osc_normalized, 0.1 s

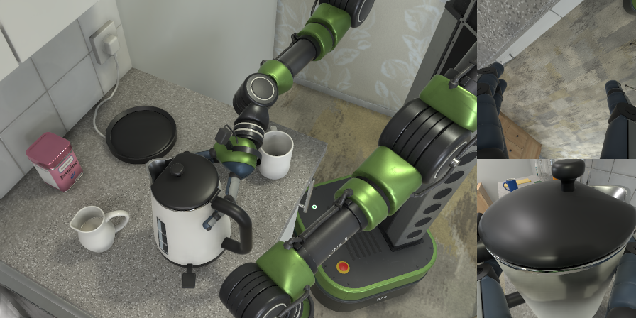R 673 210 201, 89 35 -29, 37 -93 0, 121, tips 0 -66 146, 12 71 147, -12 73 146. L 588 457 62, 13 5 -99, -99 -8 -13, 126, tips 0 75 145, 12 -74 147, -12 -74 147. Camera 710 641 885, -18 -57 -80, -96 29 0

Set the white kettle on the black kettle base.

[0.008, -0.055, 0.014, 0.000, 0.000, 0.000, -0.69, 0.000, 0.000, 0.000, 0.000, 0.000, 0.000, 0.000, 0.000, 0.000, 0.000, 0.000, 0.000, 0.000, 0.000, 0.000, -1.00, 0.000, 0.000, 0.000, 0.000, 0.000, 0.000, 0.000, 0.000, 0.000]
